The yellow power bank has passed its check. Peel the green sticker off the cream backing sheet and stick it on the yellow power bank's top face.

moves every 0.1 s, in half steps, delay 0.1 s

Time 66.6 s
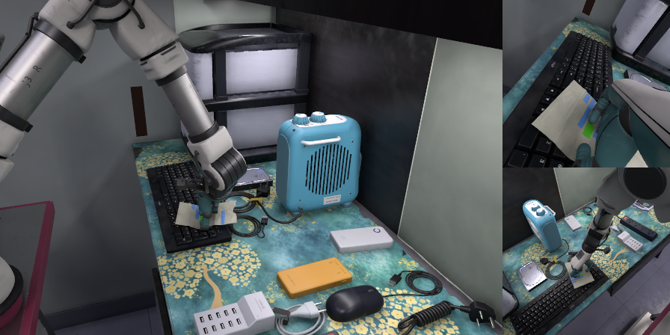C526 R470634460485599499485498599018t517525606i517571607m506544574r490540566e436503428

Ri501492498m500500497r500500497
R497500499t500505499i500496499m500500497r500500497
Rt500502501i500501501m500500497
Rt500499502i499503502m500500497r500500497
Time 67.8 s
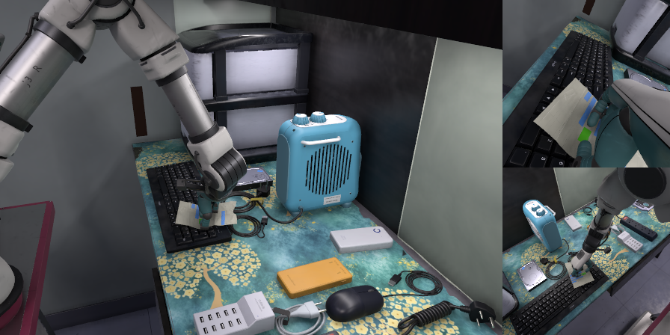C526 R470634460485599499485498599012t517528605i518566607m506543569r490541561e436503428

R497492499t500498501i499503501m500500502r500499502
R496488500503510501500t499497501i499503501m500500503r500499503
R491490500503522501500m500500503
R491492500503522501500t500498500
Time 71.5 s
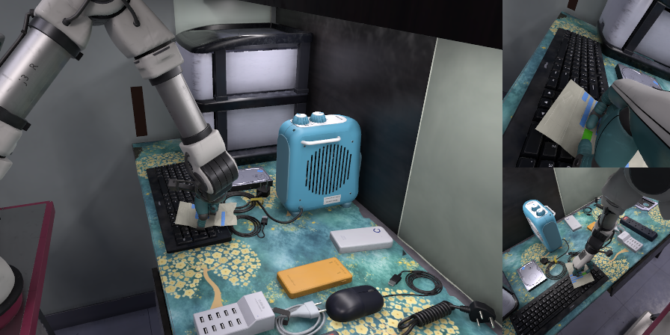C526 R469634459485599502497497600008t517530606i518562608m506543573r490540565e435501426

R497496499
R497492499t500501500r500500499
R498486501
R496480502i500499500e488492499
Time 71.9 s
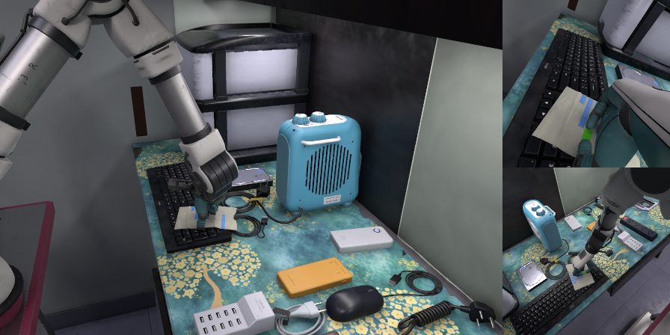C526 R469633459485599502497497600008t517530606i518562608m506543573r490540565e435501426

R497478499e487490500
R497484499
hold
hold
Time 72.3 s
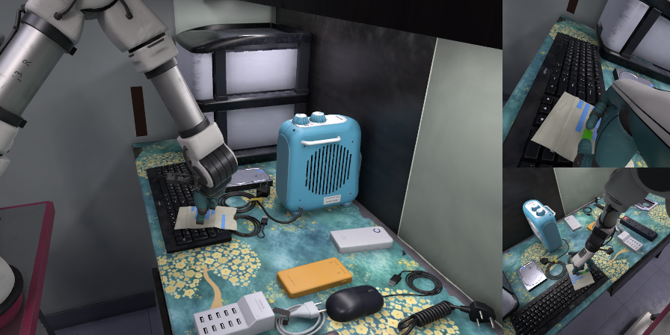C526 R469630459485599502497497600008t517530607i518562608m506543573r490540564e433499425

hold
hold
hold
R513482490501494502500
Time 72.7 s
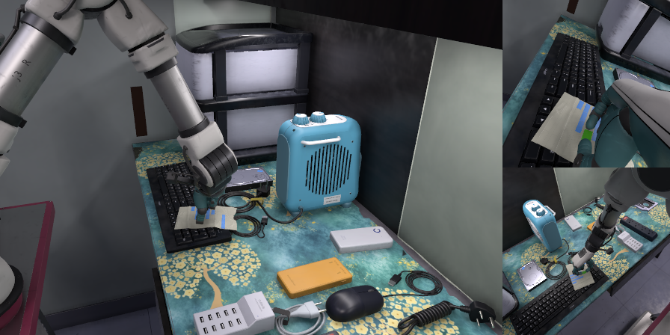C526 R469630459485599502497497600008t517530607i518562608m506543573r490540564e433499425

R532470478499488503500
R555466461499484503500
R571470449499484503500
R580476440499484503500
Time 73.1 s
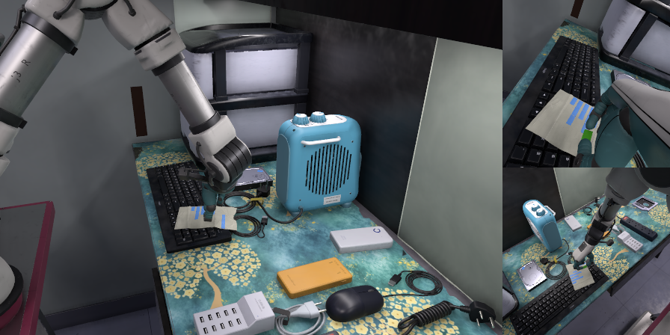C526 R475625455483599501490498599008t517530607i518562608m506543573r490540564e435499423

R584484439496486502500e550532490
R584490439498488501500e553538491
R581494442498488501500
R581496442498490501500
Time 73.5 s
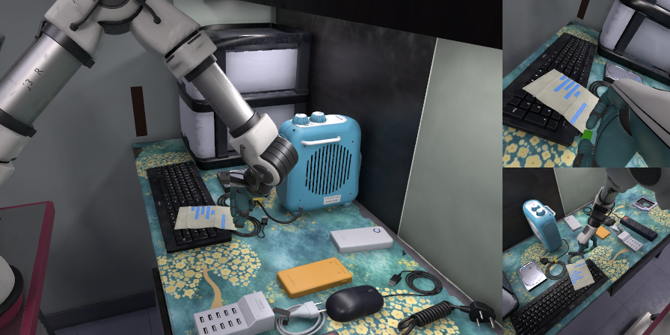C526 R493622442482598498480498598008t517530607i518562608m506543573r490540564e445504420

R583500441498490501500
R581502442499492503500e560554478
R582506439499492503500e561560476
R579510443500492500500e560562472
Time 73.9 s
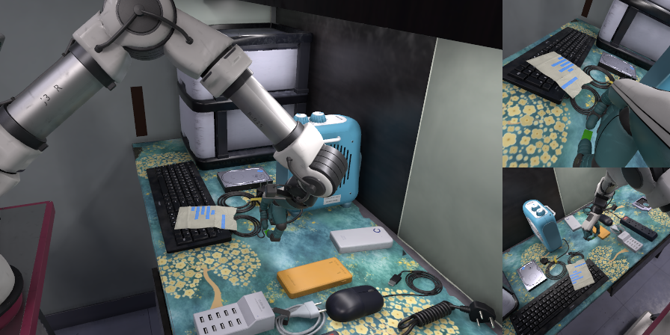C526 R511622429480598496473499596008t517530607i518562608m506543573r490540564e458514415

R579514443500490500500
R566516453498492501500
R551518463498494501500
R533516476
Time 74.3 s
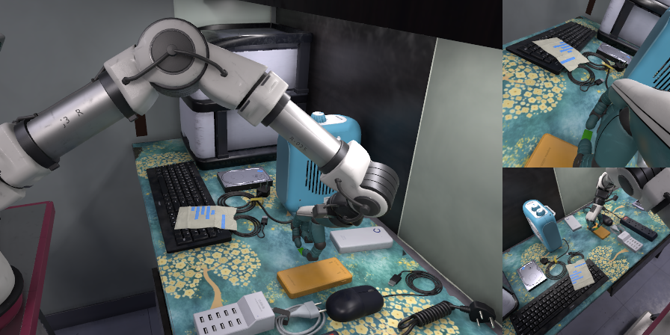C526 R527626417479598494467499594008t517530607i518562608m506543573r490540564e470527408

R519514484
R508506494
hold
hold
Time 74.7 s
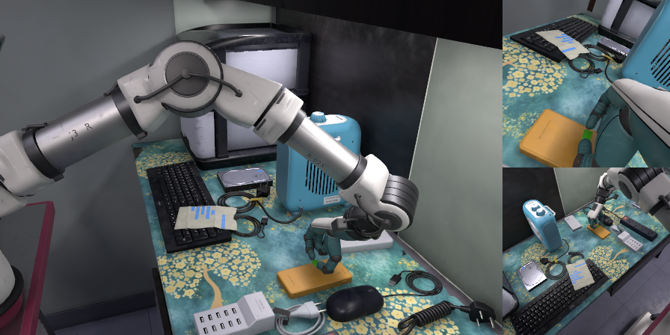C526 R532629413479598493466499594008t517530607i518562608m506543573r490540564e474533405

hold
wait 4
R496510502499500498500
R496520500
R495524498
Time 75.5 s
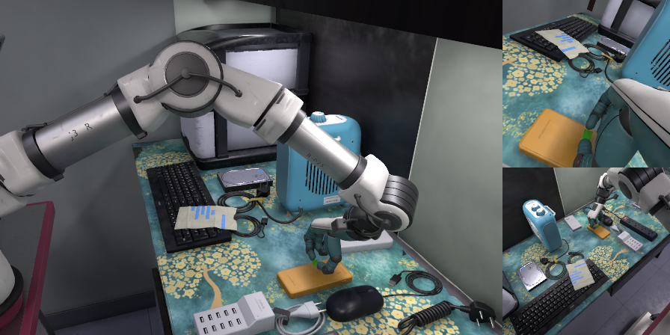C526 R532630413480598493466499594008t517530607i518562608m506543573r490540564e474533405

R494518496
R495512498
R496508500501498497500
hold
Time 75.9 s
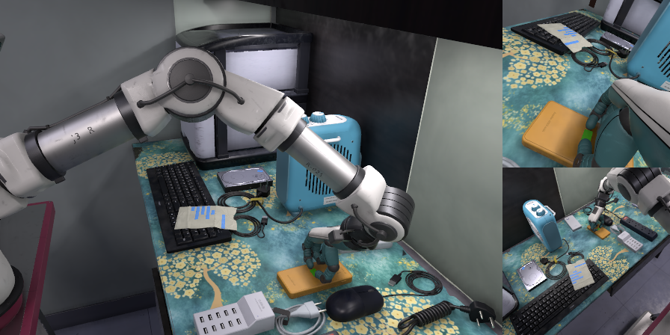C526 R531634413480598493466500594008t517530607i518562608m506543573r490540564e475535405

R498500501e502508508
hold
hold
R497500499
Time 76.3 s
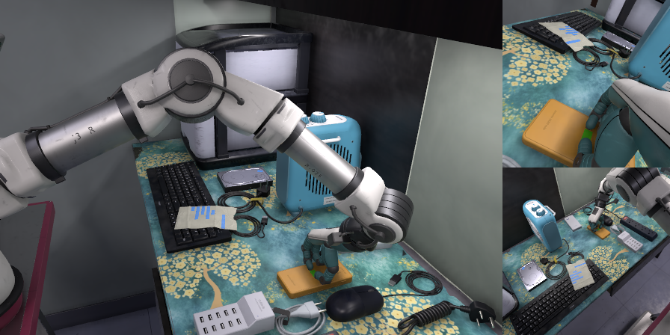C526 R531635413481598493465499594007t517531606i518561608m506543573r490540564e475535406

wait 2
Rt500499501i500501500r500500501
Rt500497501i500504500m500500501
Rt500495501i499506500m500500502r500500502
hold
Rt500495501i499504500
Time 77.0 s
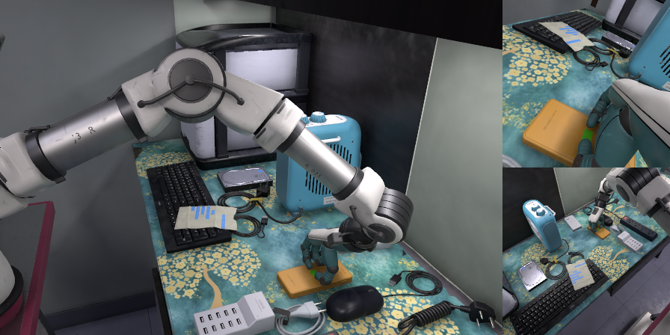C526 R531635413481598493465499594011t517529606i518565607m506543574r490540566e475535406

Ri500503500
Rt500497501
R497498499
hold
Rt500502500i500497499m500500499r500500499
R498498501t500505499i501494498m500500497r500500497
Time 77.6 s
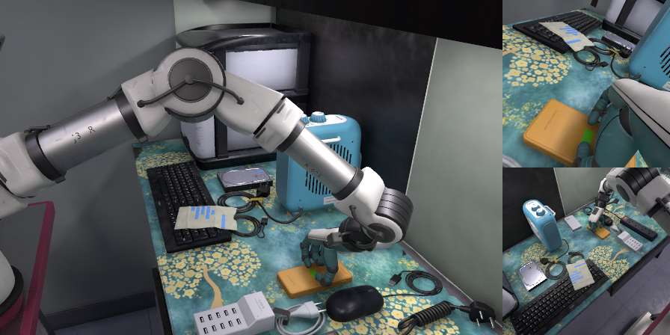C526 R531635413481598493465500594015t517526606i517569607m506543574r490540566e475535406

Rt500507498i501492497
Rt500504501i500496501m500500501r500500501
R498494501t500506501i500498502
R498492501t500505502i500498503
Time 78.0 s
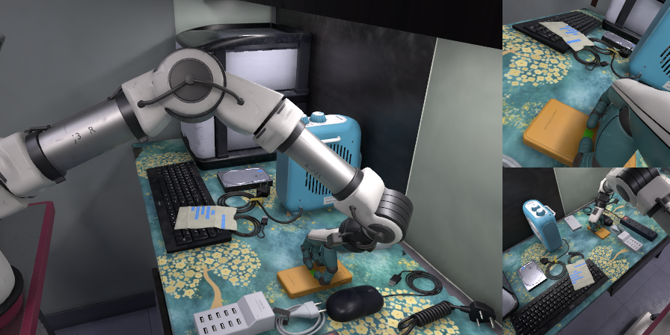C526 R531635413481598493465500594006t517532605i518562606m506543573r490540565e475535406

R498492501t500500501i500496501
R497492499t500501500i500496500
Rt500501500
R498498501t500500499i500498499m500500499r500500499
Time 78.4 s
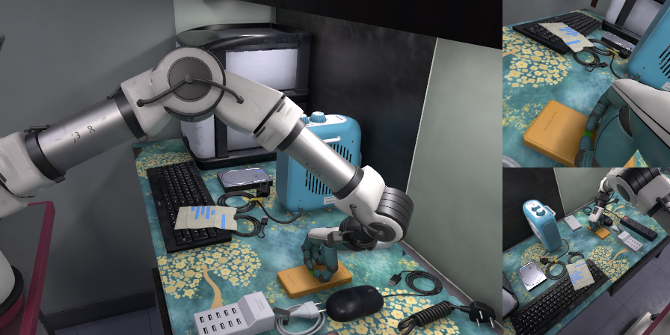C526 R531634412481598493465499594001t517535606i518559608m506543574r490540566e475535406

Rt500501500i500499500m499500500r500500501
R498500501t500500499i500498499r500500499
R498500501t500501500i500499500m500500501r500500501
R498502501t500501499i500498499m500500499r500500499
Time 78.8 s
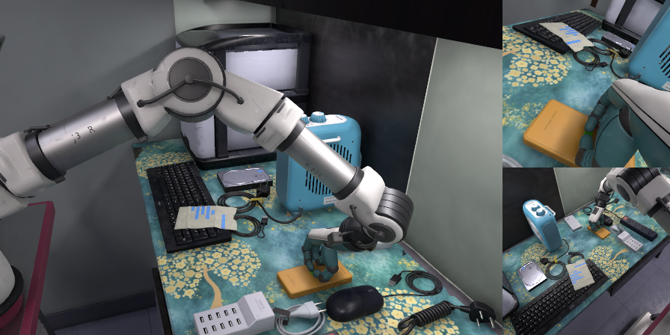C526 R531635412481598493465499594000t517536606i518557607m506543574r490540566e475535406

R498504501t500499500i500500501m500500501r500500501
Rt500501500i500498500m500500499r500500499
R496504502i500499500m500500498r500500497
Rm500500497
